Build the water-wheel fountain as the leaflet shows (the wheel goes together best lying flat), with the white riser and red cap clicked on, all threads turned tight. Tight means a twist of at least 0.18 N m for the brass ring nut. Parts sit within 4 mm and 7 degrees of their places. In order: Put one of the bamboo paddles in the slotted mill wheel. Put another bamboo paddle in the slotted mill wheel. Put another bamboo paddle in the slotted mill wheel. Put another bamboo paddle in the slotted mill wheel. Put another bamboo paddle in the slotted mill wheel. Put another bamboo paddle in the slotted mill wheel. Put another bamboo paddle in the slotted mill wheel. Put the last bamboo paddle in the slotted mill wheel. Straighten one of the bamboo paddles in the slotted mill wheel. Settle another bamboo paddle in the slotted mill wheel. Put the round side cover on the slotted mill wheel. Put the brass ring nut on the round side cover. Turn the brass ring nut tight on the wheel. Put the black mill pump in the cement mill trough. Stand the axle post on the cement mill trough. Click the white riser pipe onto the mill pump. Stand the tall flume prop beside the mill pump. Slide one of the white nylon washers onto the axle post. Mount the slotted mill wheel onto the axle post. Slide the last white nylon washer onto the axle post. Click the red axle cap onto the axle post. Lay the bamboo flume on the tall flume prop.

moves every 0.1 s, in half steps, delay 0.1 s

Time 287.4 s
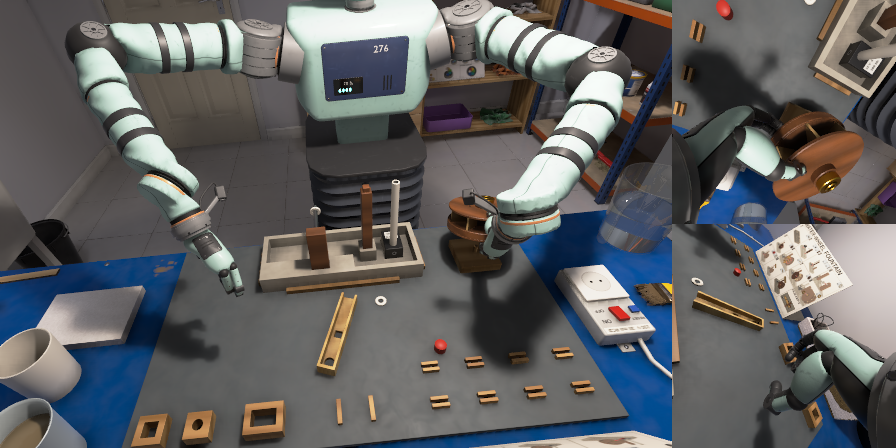C541 R443624355500600500563500423021t513516591i514562591m505537562e391539421 L566625385519535592507406535045t513488605i518431605m504431605e604560407

hold
hold
L500496503501500498500
hold
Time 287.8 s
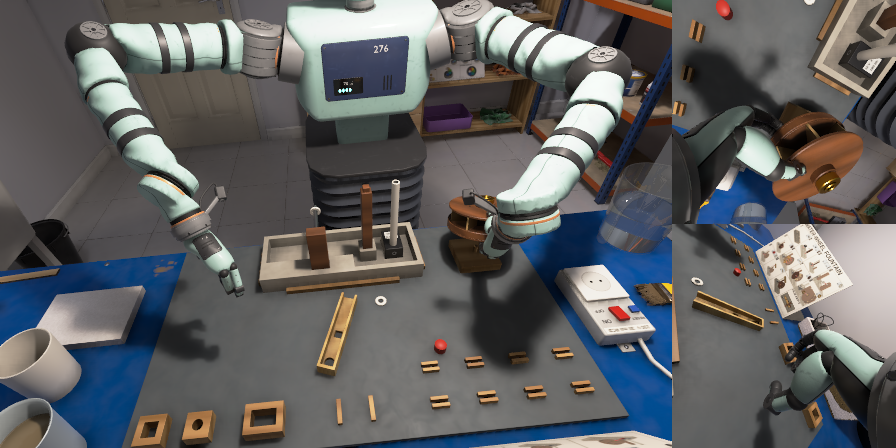C541 R443624355500600500564500423021t513516591i514562591m505537562e391539421 L566625385519535592507406534045t512488605i518431605m504430605e604560407

B498500500
B496499500
L502496504 B495499500
B495499500
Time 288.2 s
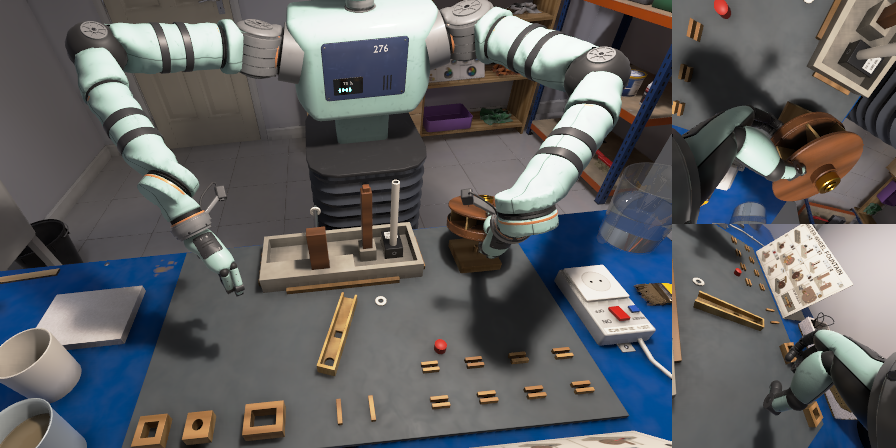C541 R443624356500600500564500423021t513516591i514562591m505537562e391539422 L565625386519535592507406534045t512488605i518431605m504430605e604560407

B493499500
B492498500
B492498500
Lt503468490 B491498500
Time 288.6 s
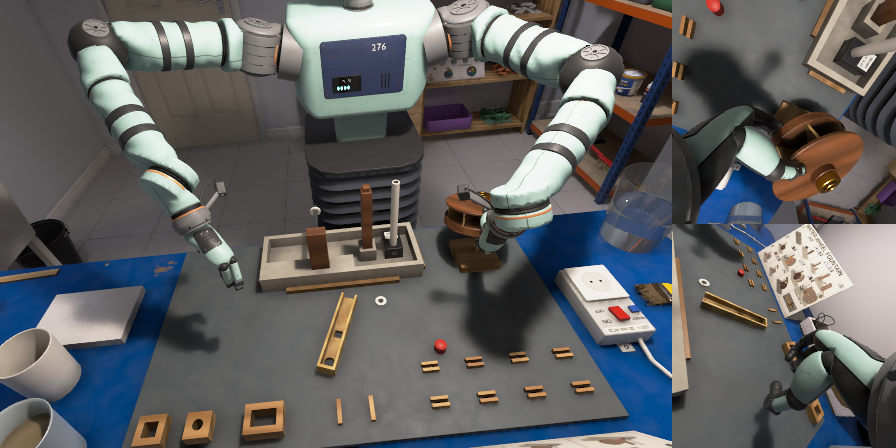C541 R442624359500600500564500423021t513516591i514562591m505537562e390539425 L565625389519535592507406534045t512488605i518431605m504430605e603560410

B490498500
B490498500
B490499500
Lm500513497 B490499500
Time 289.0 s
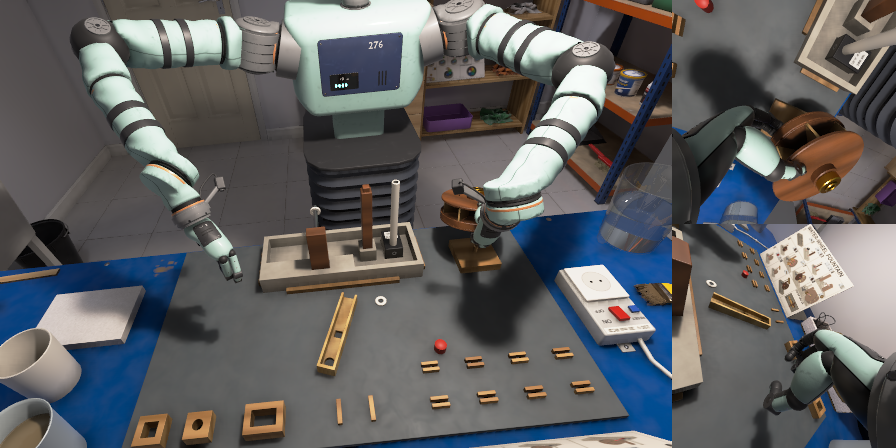C541 R441624363500600500564500423021t513516591i514562591m505537562e389539429 L564625393519535592507406534045t513488605i518431605m504430605e602560414

B490498500
B491498500
B491498500
B492498500
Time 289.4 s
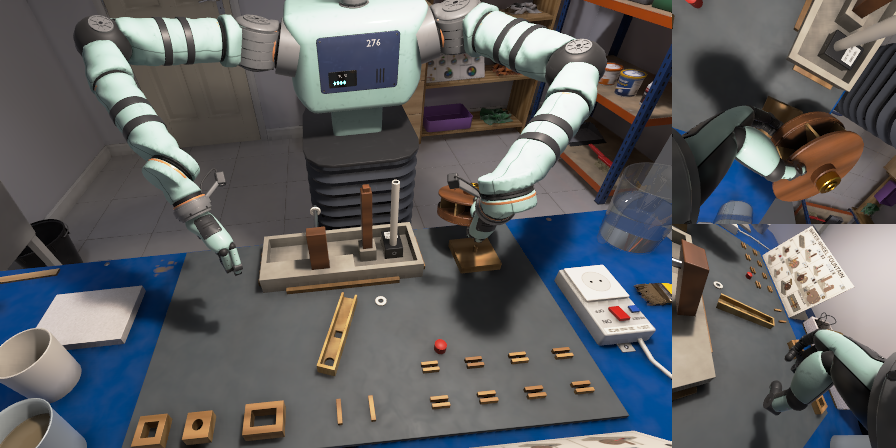C541 R440624367500600500564500423021t513516591i514562591m505537562e388539433 L563625398519535592507406534045t513488605i518431605m504430605e601560418

B493499500
B494499500
B496499500
B497499500
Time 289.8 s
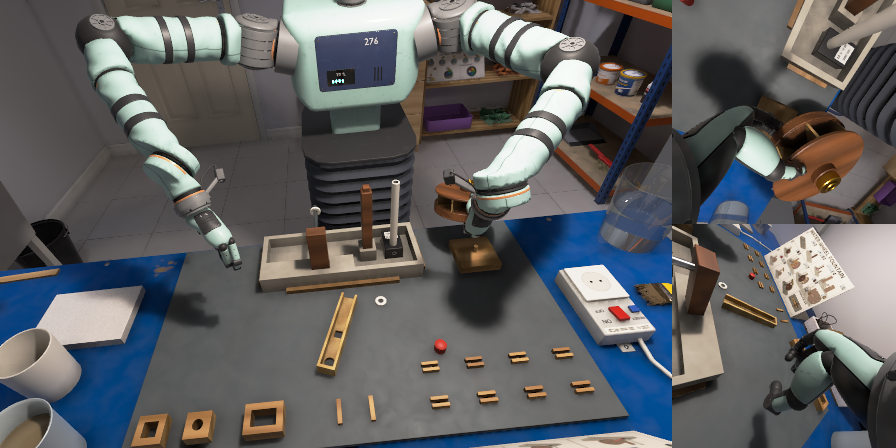C541 R439624370500600500564500423021t513516591i514562591m505537562e387539436 L562625401519535592507406534045t513488605i518431605m504430605e600560422

hold
hold
B499500500
B498500500
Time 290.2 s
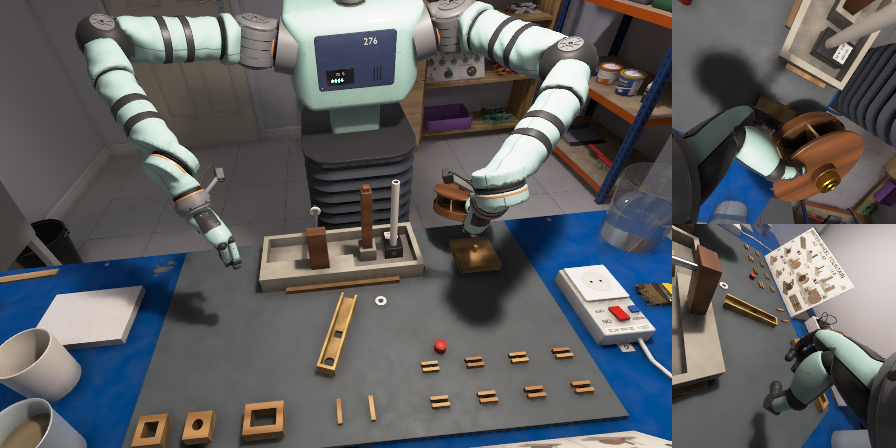C541 R439624371500600500563500423021t513516591i514562591m505537562e387539437 L561625401519535592507406534045t513488605i518431605m504430605e599560422

B497500500
B496499500
B495499500
B494499500
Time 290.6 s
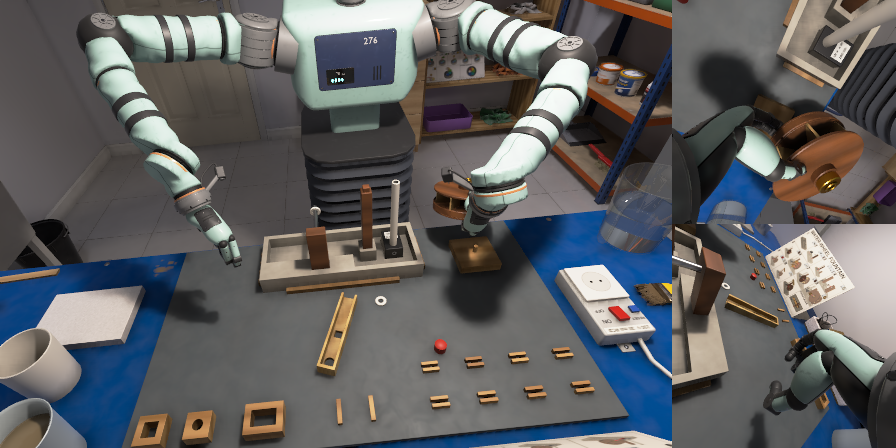C541 R439624372500600500563500423021t513516591i514562591m505537562e387539438 L561625403519535592507406534045t513488605i518431605m504430605e599560424

B493499500
B492498500
B491498500
B490498500
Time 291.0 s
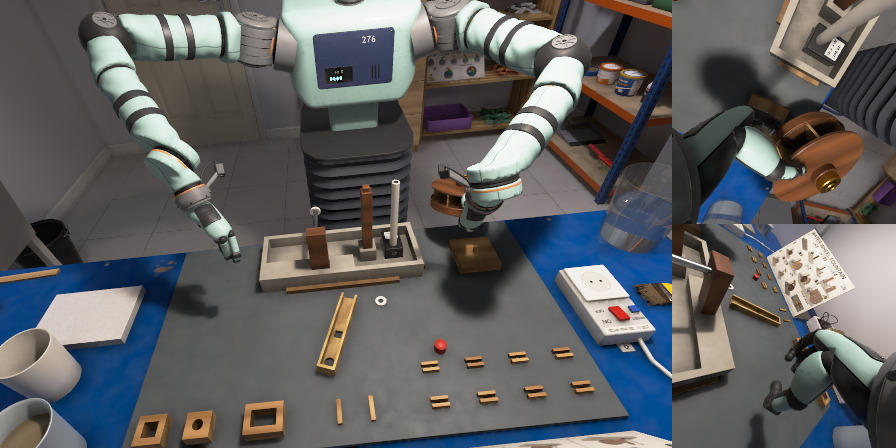C541 R438624375500600500563500423021t513516591i514562591m505537562e386539441 L560625405519535592507406534045t513488605i518431605m504430605e598560427

B490498500
B490498500
B490498499
B490498499
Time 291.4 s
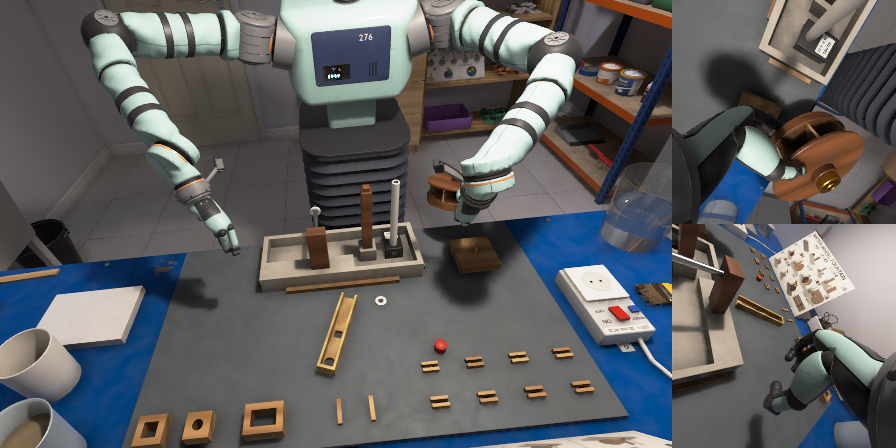C541 R436624380500600500563500423021t513516591i514562591m505537562e385539445 L559625410519535592507406534045t513488605i518431605m504430605e597560431

B490498500
B490498500
B490499500
Lt502468490 B491499500
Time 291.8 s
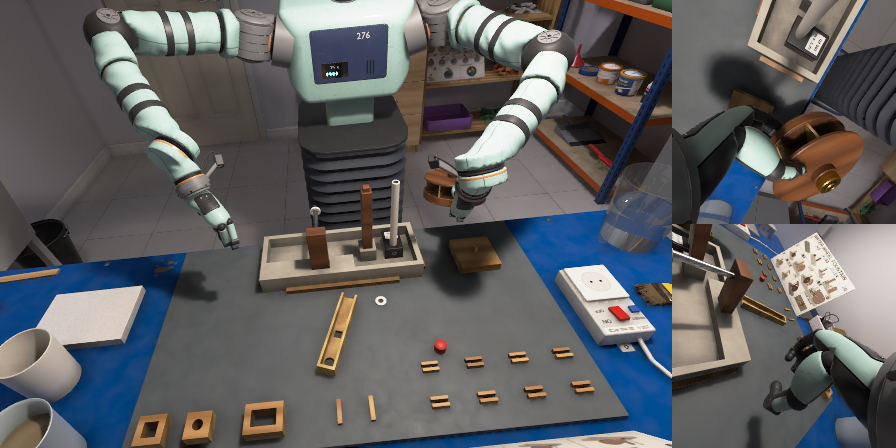C541 R435624384500600500563500423021t513516591i514562591m505537562e383539450 L558625415519535592507406534045t513488605i518431605m504430605e596560435

B492498500
B492498500
B493499500
B494499500
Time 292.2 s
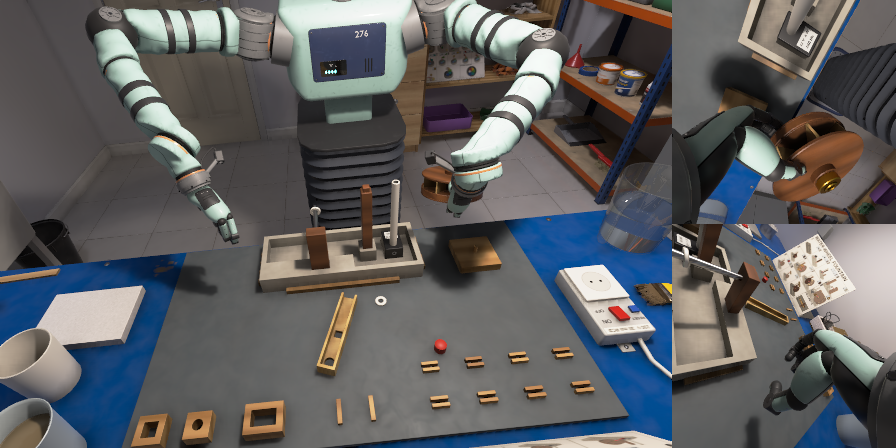C541 R434624388500600500563500423021t513516591i514562591m505537562e382539454 L557625418519535592507406534045t513488604i518431605m504430605e595560439

B495499500
B496499500
B497499500
hold
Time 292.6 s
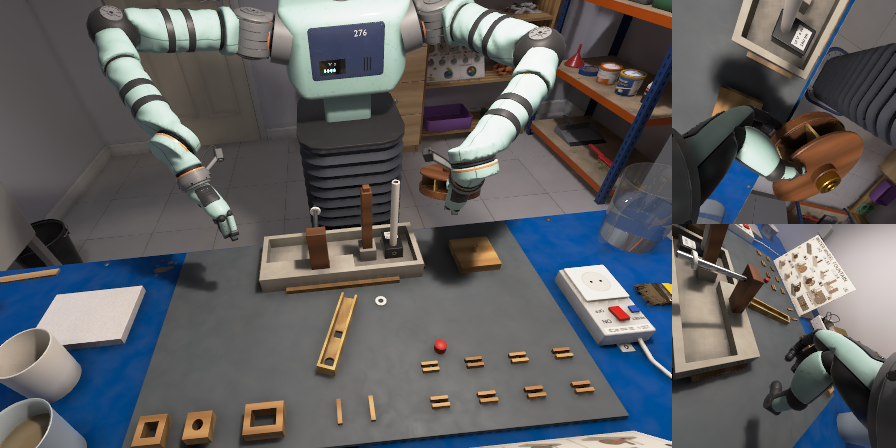C541 R434624390500600500563500423021t513516591i514562591m505537562e382539456 L556625420519535592507406534045t513488604i518431605m504430605e594560441

B499500500
B498500500
B496499500
B493499500
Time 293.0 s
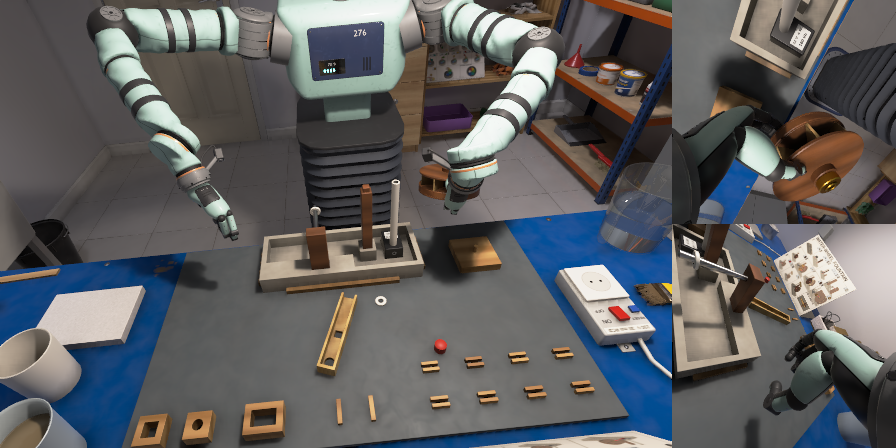C541 R433624390500600500563500423021t513516591i514562591m505537562e382539457 L556625421519535592507406534045t513488604i518431605m504430605e594560442

B492499500
B492498500
B493498500
hold
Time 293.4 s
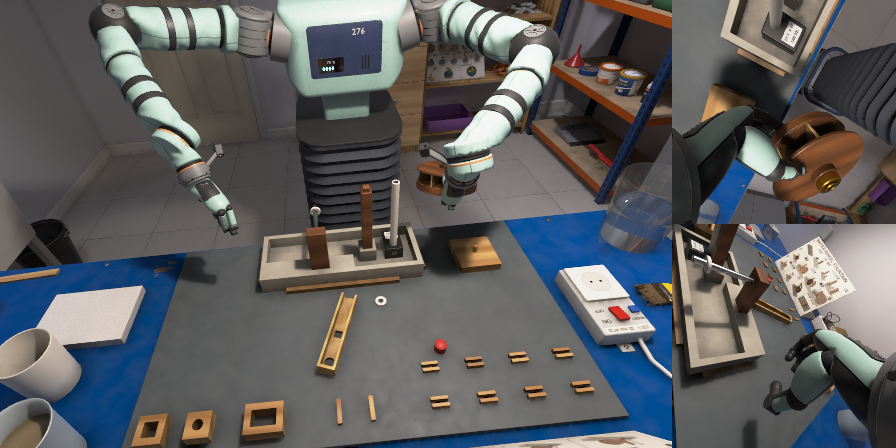C541 R433624394500600500563500423021t513516591i514562591m505537562e381539460 L555625424519535592507406535045t513488604i518431605m504430605e593560445

hold
hold
hold
hold
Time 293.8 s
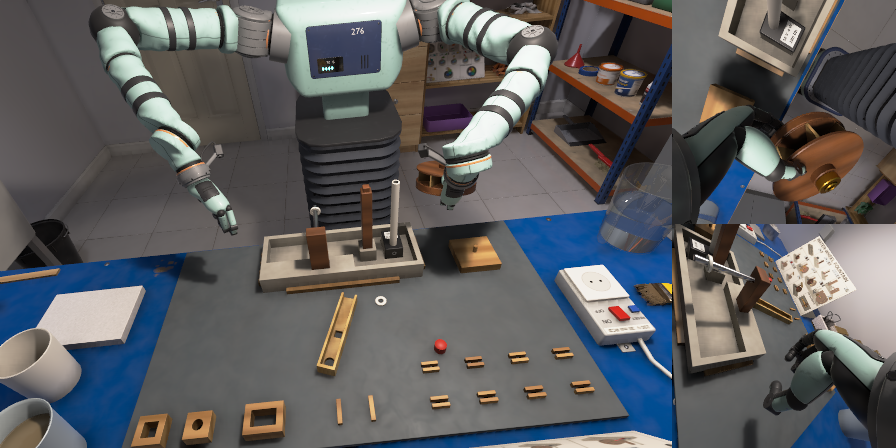C541 R432624394500600500563500423021t513516591i514562591m505537562e380539460 L555625425519535592507406534045t513488604i518431605m504430605e593560446

hold
L499496504500500500500
Li500524495
L502498501
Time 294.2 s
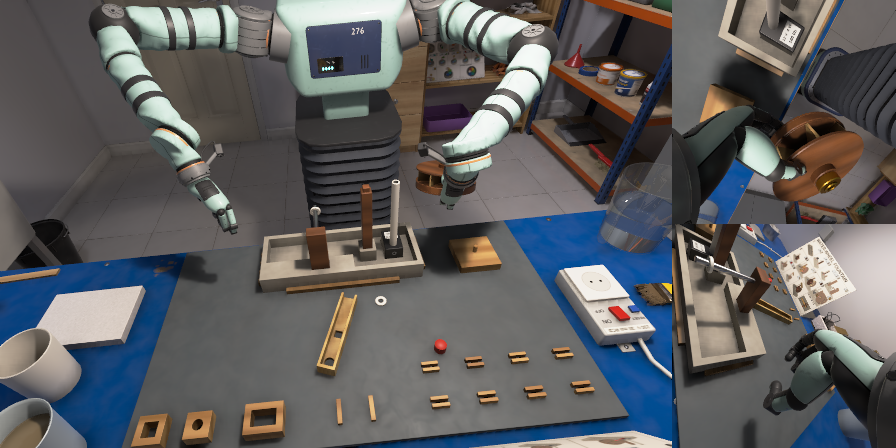C541 R432624395500600500563500423021t513516591i514562591m505537562e380539461 L555625425519536592507407535045t513488604i518431605m504430605e593560446

hold
hold
L487492510494498501500
L468488520485496503500
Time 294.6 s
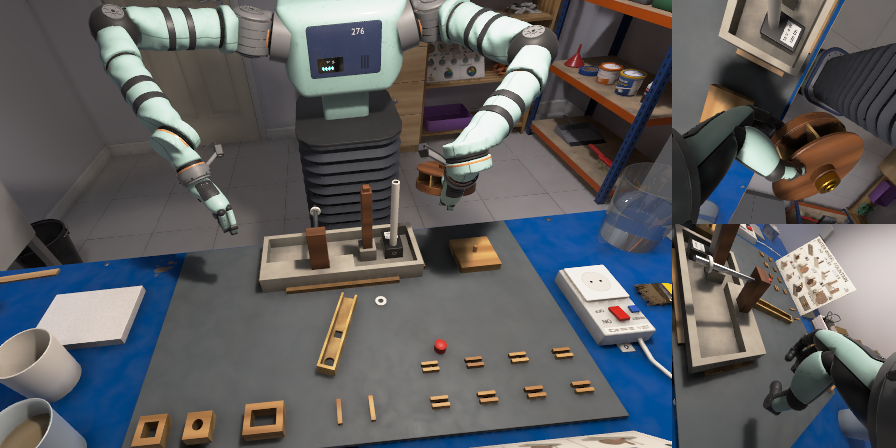C541 R432624394500600500563500423021t513516591i514562591m505537562e380539461 L554625425519536591507407535045t512488604i519431605m504430605e593561446

L448484532473494504500
L430480541465492505500
L419478545461492507500
L414478541461490507500
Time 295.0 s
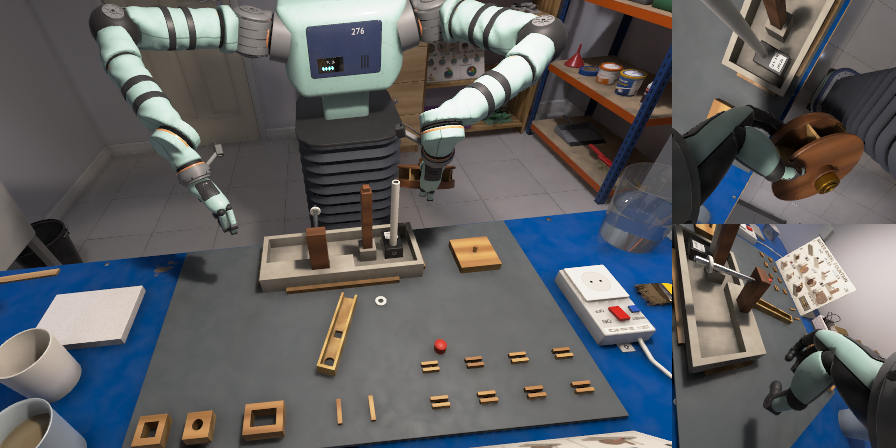C541 R432624394500600500563500423021t513516591i514562591m505537562e380539461 L541623432514557581508418556045t512488604i519431605m504430605e597557448

L412480534461490507500
L409480529458490507500t504468490e467488480
L408478520459490505500e449488474
L408478515458490504500e430482468
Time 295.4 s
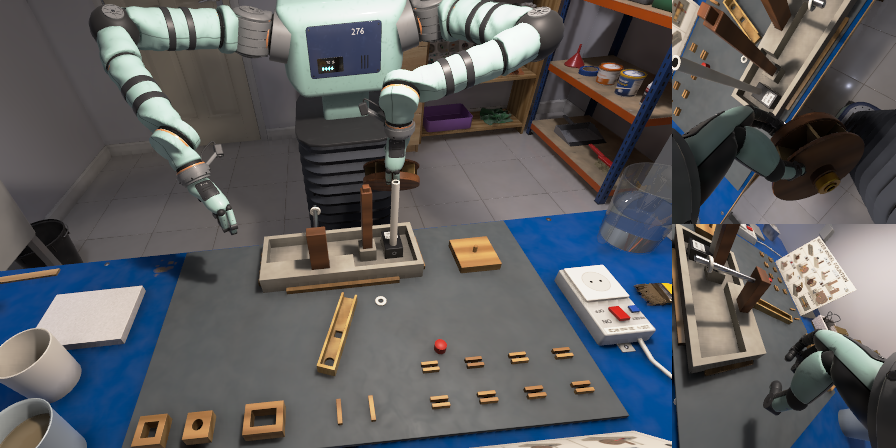C541 R432624394500600500563500423021t513516591i514562591m505537562e380539461 L521620438506580559506440580045t512488604i519431605m504430605e593553446

L407480506458490504500e415476468
L408480499459490503500e402476471
L408480489457490501500e391474478
L410482483456490500500e385476486
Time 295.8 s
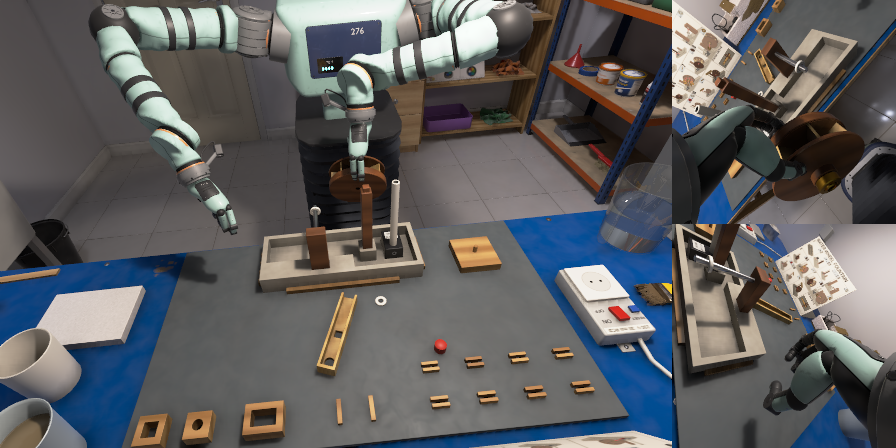C541 R432624394500600500563500423021t513516591i514562591m505537562e380539461 L503617437501594535501465594045t513488604i519431605m504430605e575548439

L413482477456490500500
L416482473459492500500m499513498
L432484470466492500500
L451488468474494500500
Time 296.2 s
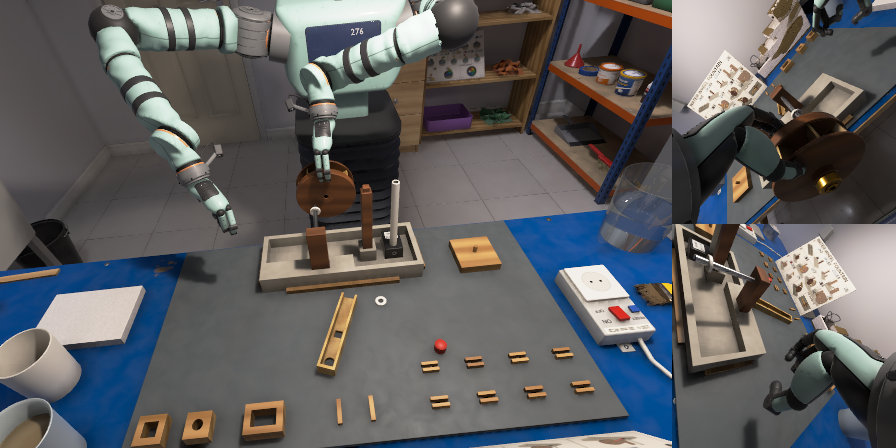C541 R432624394500600500563500423021t513516591i514562591m505537562e380539461 L481615430501600501494499600045t513489604i519431605m503431605e550543438

L477490471484498500500t503467490
L498492477m500512497
L504494485
L502494491
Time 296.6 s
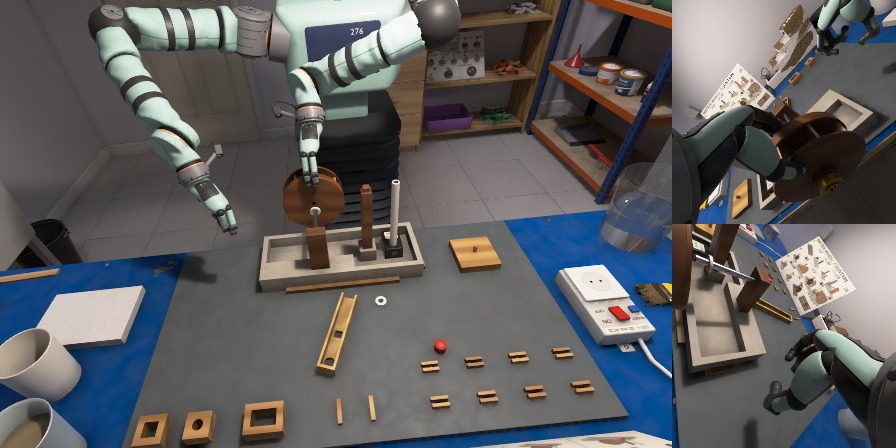C541 R432624394500600500563500423021t513516591i514562591m505537562e381539460 L477614424501600492492508599045t513489604i519431605m503431605e542543439

L501494496
hold
hold
hold
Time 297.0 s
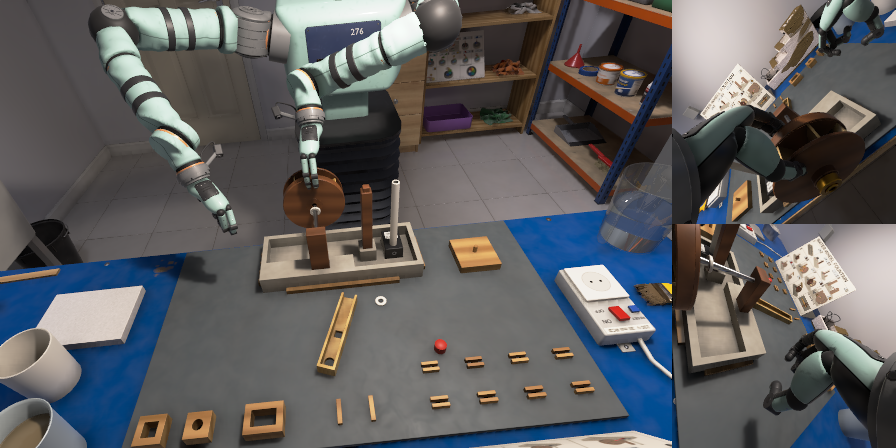C541 R432624394500600500563500423021t513516591i514562591m505537562e380539461 L477614423501600492492508599045t513489604i519431605m503431605e543543439

Li498523495
hold
Li499523495
hold
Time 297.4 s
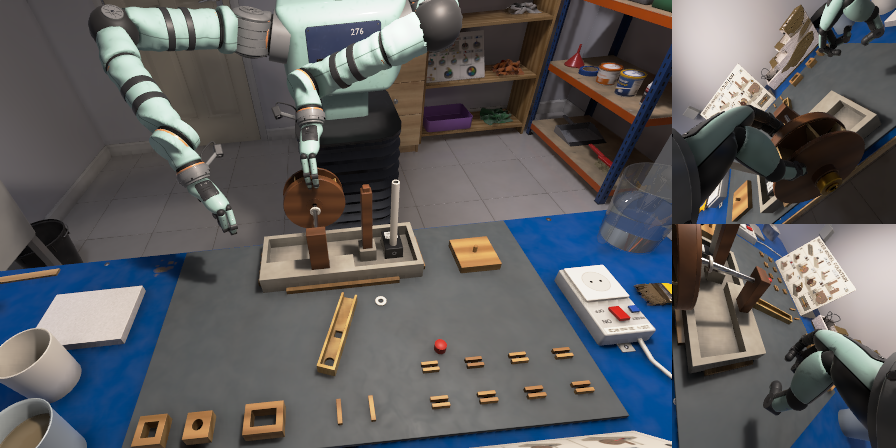C541 R432624394500600500563500423021t513516591i514562591m505537562e380539460 L477614423501600492492508599045t513489604i517431605m503431605e543543439

hold
Lt502467490
Lm501512497
hold
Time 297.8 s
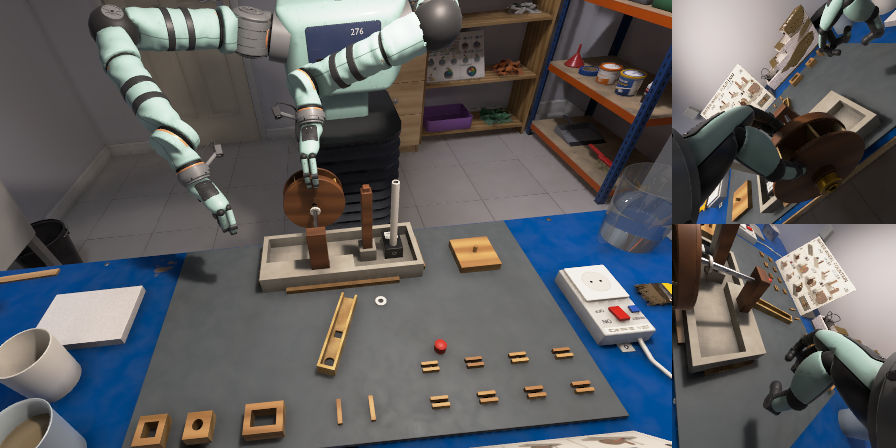C541 R432624394500600500563500423021t513516591i514562591m505537562e380539461 L477614423501600492492508599045t513489604i518431605m503431605e543543439

hold
hold
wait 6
L505492497500502500500
L506490492503502500500
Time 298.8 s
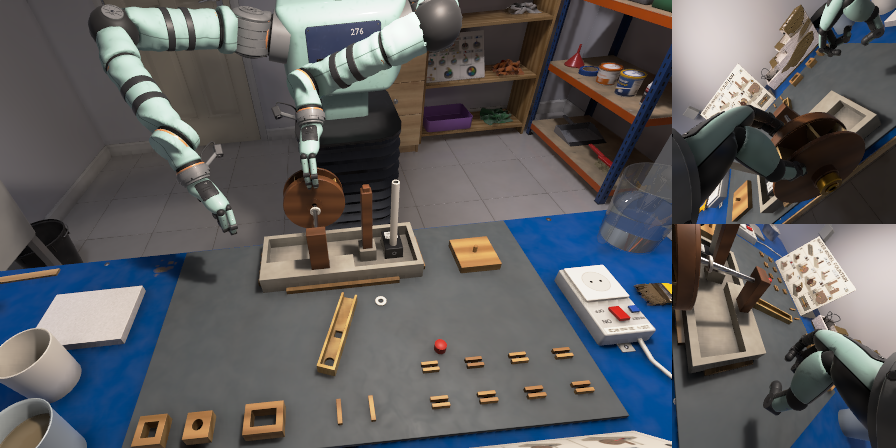C541 R432624394500600500563500423021t513516591i514562591m505537562e380539460 L477614423501600492492508599045t513489604i518431605m504431605e543543439

L506492489503502500500
L505494491
L504494493
L502494494
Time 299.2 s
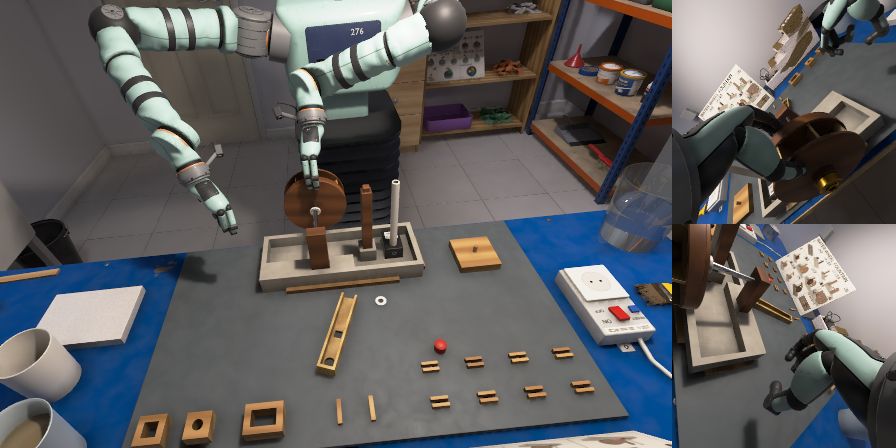C541 R432624394500600500563500423021t513516591i514562591m505537562e380539460 L477613421501600493493507600045t513489604i518432605m504431605e545544438

L501496496i499522495
hold
L503496497m500511498
hold
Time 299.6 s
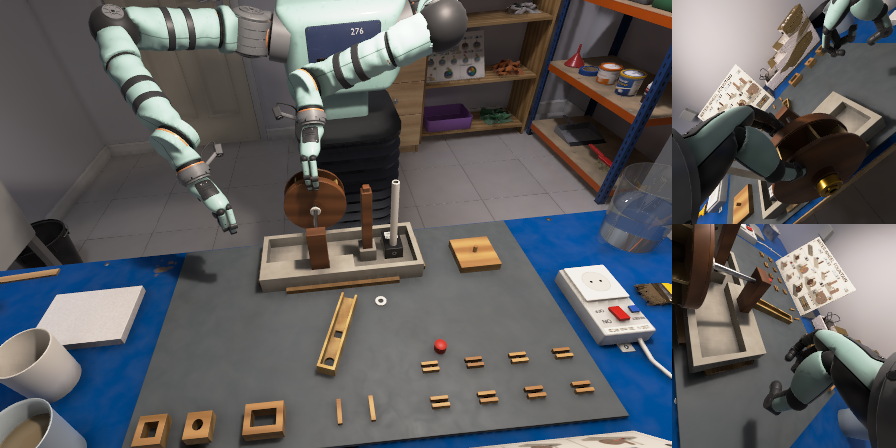C541 R432624395500600500563500423021t513516591i514562591m505537562e381539460 L477613420501600494493506600045t513490604i518433605m504432605e545544438

Lm500510498
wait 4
L503498500
L502498507
L501498514
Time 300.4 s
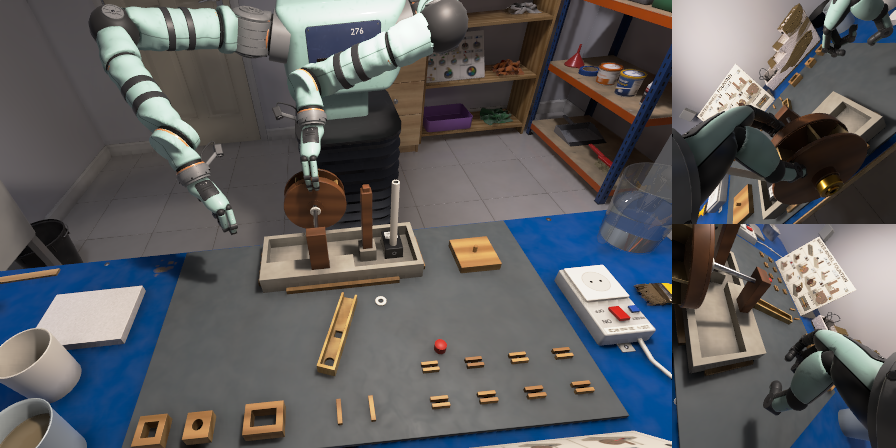C541 R432624395500600500563500423021t513516591i514562591m505537562e381539460 L478613420501600494493506600045t513490604i518433605m504433605e545544438

L500496516t503464490
L500494513
L501494511
L501494511
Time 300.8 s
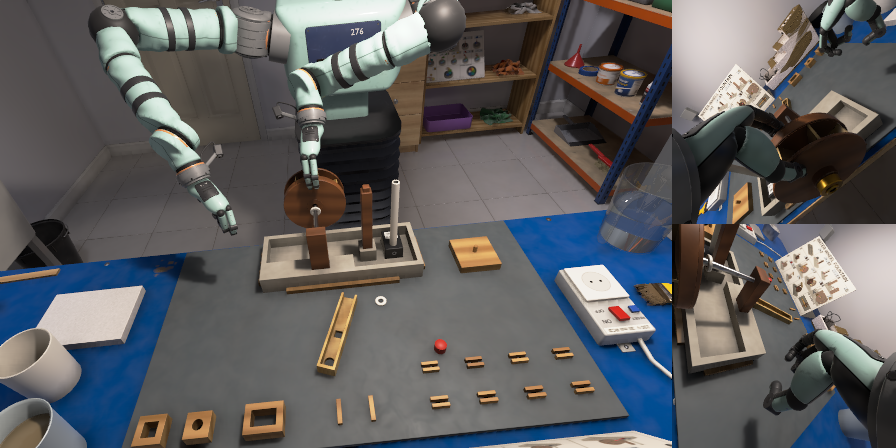C541 R432624394500600500563500423021t513516591i514562591m505537562e380539460 L477613422501600493493507600045t513490604i518433605m504432605e544543439

L502494510t503465490
hold
hold
hold
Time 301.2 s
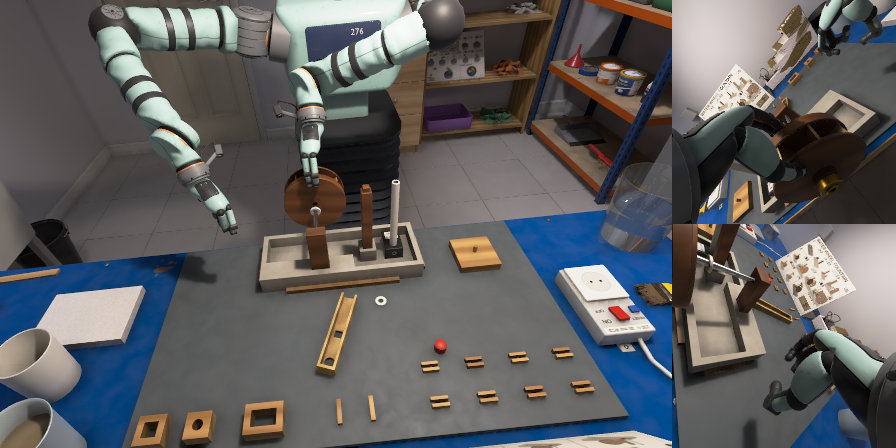C541 R432624394500600500563500423021t513516591i514562591m505537562e380539460 L477613423501600493493507600045t513490604i518433605m504432605e544543439

hold
hold
hold
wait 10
L503494497
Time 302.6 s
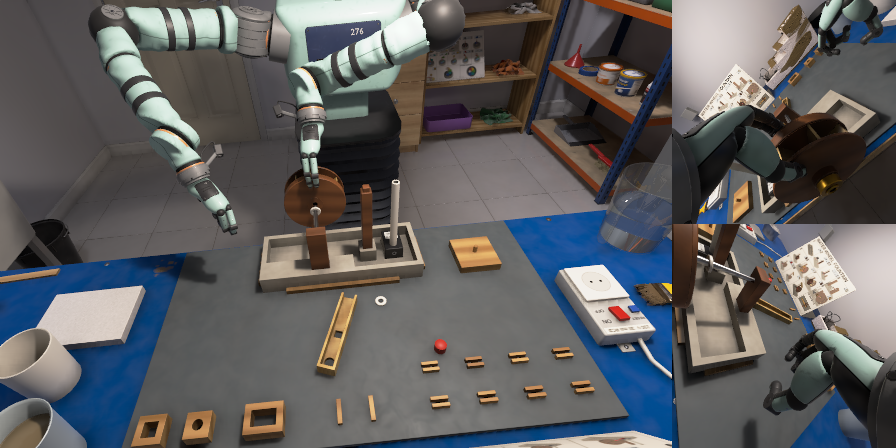C541 R432624394500600500563500423021t513516591i514562591m505537562e380539461 L477613423501600493493507600045t513490604i518433605m504432605e544543439

L502492491500498500500
L502494488
L502494491
L504494493
